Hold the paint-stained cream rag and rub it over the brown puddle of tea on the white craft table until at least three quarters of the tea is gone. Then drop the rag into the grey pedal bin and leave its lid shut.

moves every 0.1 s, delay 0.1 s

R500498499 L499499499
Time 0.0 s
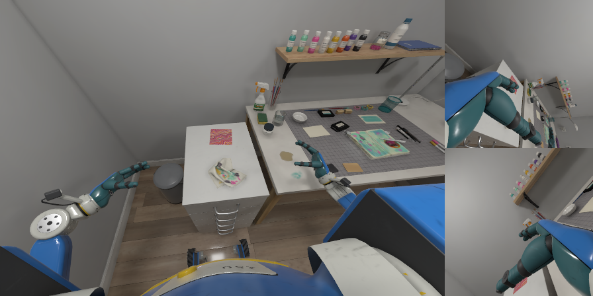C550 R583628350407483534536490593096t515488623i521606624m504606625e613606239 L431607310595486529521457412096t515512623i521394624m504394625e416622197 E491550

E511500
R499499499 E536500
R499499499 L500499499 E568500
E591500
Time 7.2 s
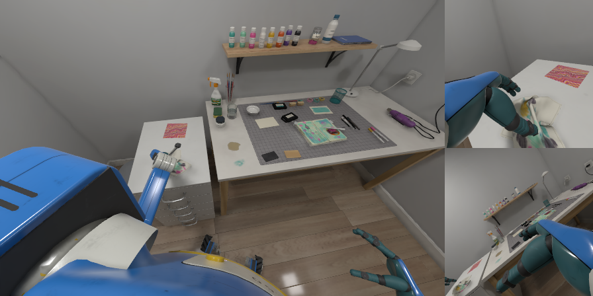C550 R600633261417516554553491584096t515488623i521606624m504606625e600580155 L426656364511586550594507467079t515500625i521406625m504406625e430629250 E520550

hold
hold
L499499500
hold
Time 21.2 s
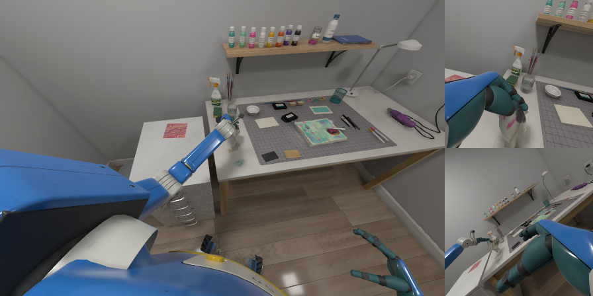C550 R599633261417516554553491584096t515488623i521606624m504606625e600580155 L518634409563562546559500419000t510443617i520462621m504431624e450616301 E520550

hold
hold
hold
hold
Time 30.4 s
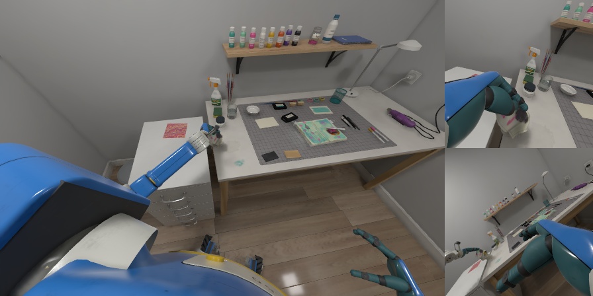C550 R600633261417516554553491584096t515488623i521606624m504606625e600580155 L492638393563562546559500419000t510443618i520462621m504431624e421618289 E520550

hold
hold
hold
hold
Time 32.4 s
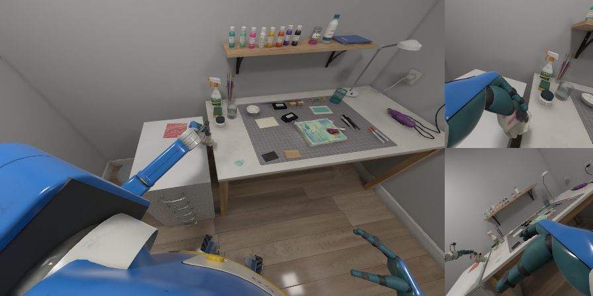C550 R600632261417516554553491584096t515488623i521606624m504606625e600580155 L474634395553565554572499430000t510443618i520462621m504431624e416616286 E520550

L450495490498486502500e485498484
L450497486498486502500e485499482
L451498483498486502500e485499479
L455500481498488502500e486499479
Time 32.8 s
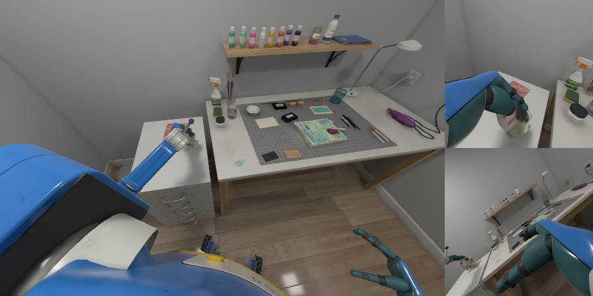C550 R600632261417516554553491584096t515488623i521606624m504606625e600580155 L452633390540568562584499446000t510443618i520462621m504431624e409616280 E520550

L464500483499490501500e489499482
L474500487499493501500
L487499493500496501500
hold
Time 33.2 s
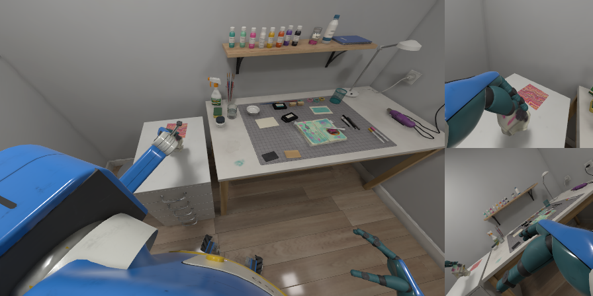C550 R600632261417516554553491584096t515488623i521606624m504606625e601580155 L438634384530569565591500458000t510443618i520462621m504431624e404615271 E520550

hold
hold
L499499499
hold
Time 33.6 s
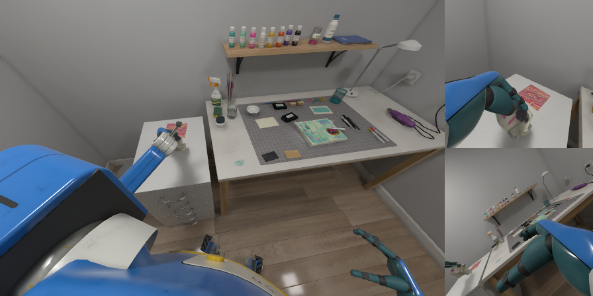C550 R600632261417516554553491584096t515488623i521606624m504606625e601580155 L438634384530569566591500458000t510443618i520462621m504431624e404616271 E520550

hold
hold
hold
hold
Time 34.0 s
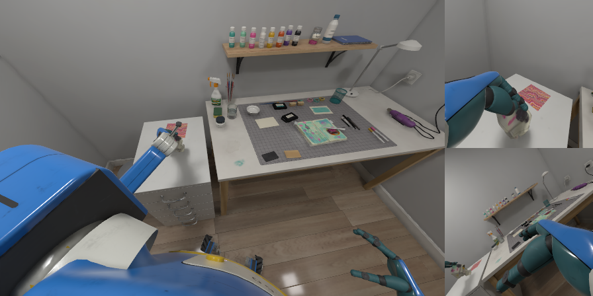C550 R600632261417516554553491584096t515488623i521606624m504606625e601580155 L438634384530569566591500458000t510443618i520462621m504431624e404616271 E520550

B501505505
B501516515
B502530527
B503542537
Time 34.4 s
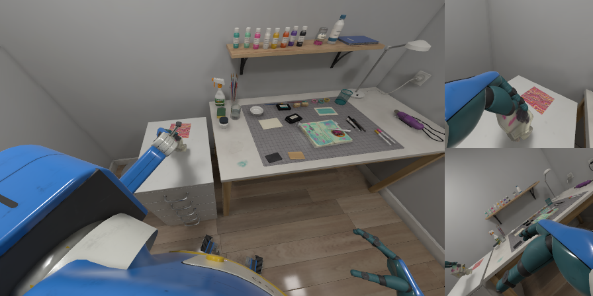C550 R598633262417515554553491584096t515488623i521606624m504606625e596580157 L436633385529569566591501458000t510443618i520462621m504431624e400616273 E520550

B503551545
B503558552
B503562555
B503562556
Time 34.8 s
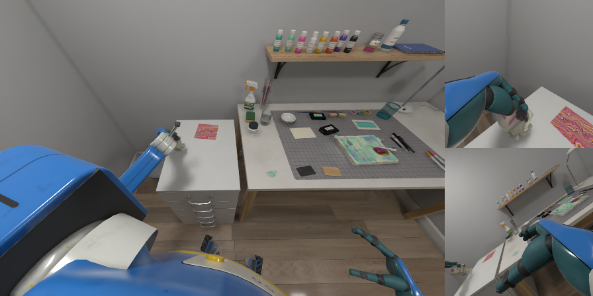C550 R598632261417517554553491584096t515488623i521606624m504606625e601580151 L436634384530569566591500458000t510443618i520462621m504431624e407615271 E520550

L501497498500500500500 B503560555
B503556552
B503549545
B503539536
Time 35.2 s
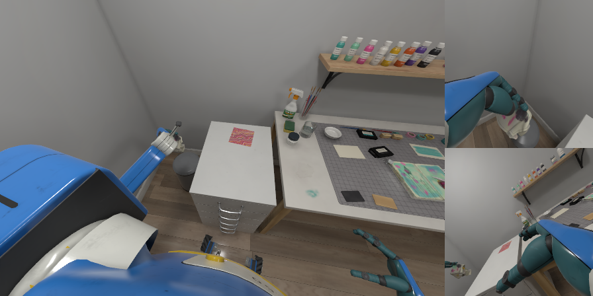C550 R600632260417517554553491584096t515488623i521606624m504606625e602580154 L438634384530569565591500458000t510443618i520462621m504431624e405615271 E520550

B502527525
B501516515
hold
hold
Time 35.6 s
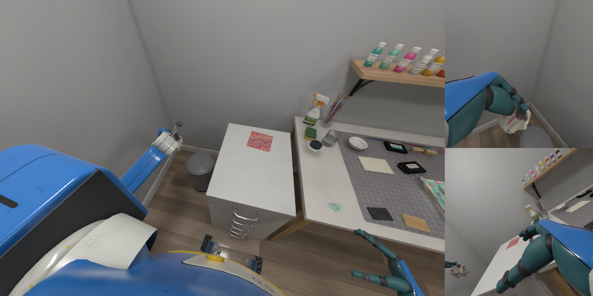C550 R601632260417517554553491584096t515488623i521606624m504606625e604580154 L440634383531569565591499458000t510443618i520462621m504431624e407615270 E520550

hold
hold
hold
hold
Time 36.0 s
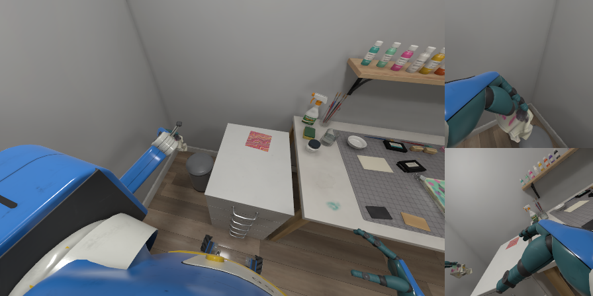C550 R599633261417516554553491584096t515488623i521606624m504606625e600580155 L438633384530569566591500458000t510443618i520462621m504431624e403616272 E520550

hold
hold
hold
hold
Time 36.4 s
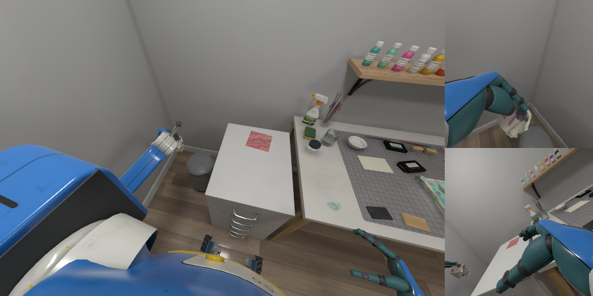C550 R600632261417517554553491584096t515488623i521606624m504606625e601580155 L438634384530569565591500458000t510443618i520462621m504431624e404615271 E520550

hold
hold
hold
hold
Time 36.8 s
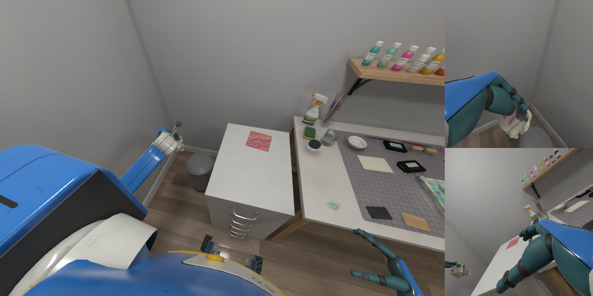C550 R600632261417516554553491584096t515488623i521606624m504606625e601580155 L438634384530569565591500458000t510443618i520462621m504431624e404615271 E520550

hold
hold
hold
hold
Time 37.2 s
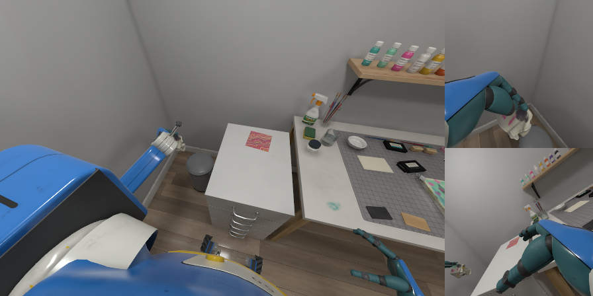C550 R600632261417516554553491584096t515488623i521606624m504606625e601580155 L438634384530569565591500458000t510443618i520462621m504431624e404615271 E520550

hold
hold
hold
hold
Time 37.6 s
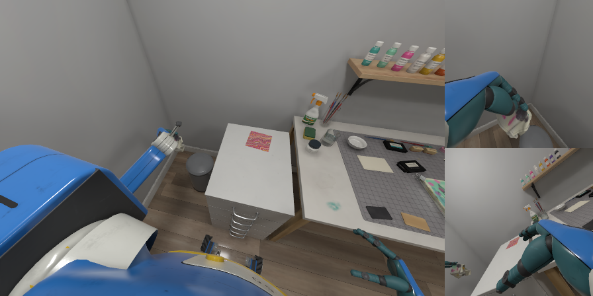C550 R600632261417516554553491584096t515488623i521606624m504606625e601580155 L438634384530569565591500458000t510443618i520462621m504431624e404615271 E520550

hold
hold
hold
hold
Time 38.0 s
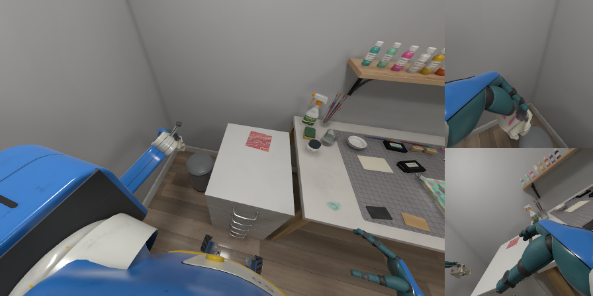C550 R600632261417516554553491584096t515488623i521606624m504606625e601580155 L438634384530569565591500458000t510443618i520462621m504431624e404615271 E520550

hold
hold
hold
hold
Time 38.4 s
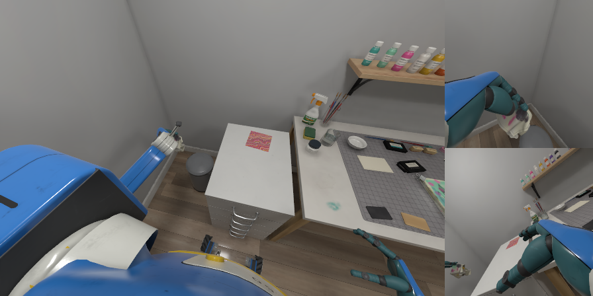C550 R600632261417516554553491584096t515488623i521606624m504606625e601580155 L438634384530569565591500458000t510443618i520462620m504431624e404615271 E520550

hold
hold
hold
hold
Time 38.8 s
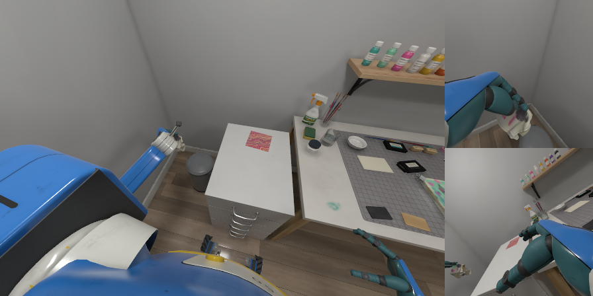C550 R600632261417516554553491584096t515488623i521606624m504606625e601580155 L438634384530569565591500458000t510443618i520462620m504431624e404615271 E520550

hold
R499501499 L499502499
R499505499e500506500 L499505499e500506500
R499509500e500511500 L499509499e500511501
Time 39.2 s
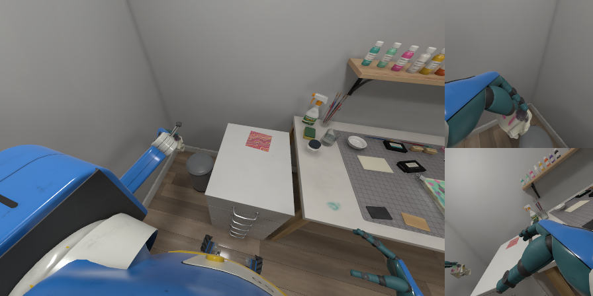C550 R600633261417516554553491584096t515488623i521606624m504606625e601581155 L438634384530569565591500458000t510443618i520462620m504431624e404616271 E520550

R500512500e500514500 L500512500e500515501
R500515500e500516500 L500515500e500517501
R500518499e500519500 L500518500e500520500
R499521499e500522500 L499521499e500522499
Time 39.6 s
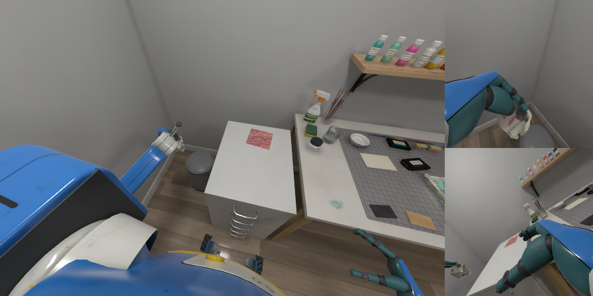C550 R600633261417516554553491584096t515488623i521606624m504606625e601580155 L438634384530569565591500458000t510443618i520462620m504431624e404616271 E520550

R499524499e500524501 L499524499e501522499
R499524500e500524501 L499524499e501522499
R500523500e500523501 L500523500e501522499
R500520499e500521500 L500520500e500521500
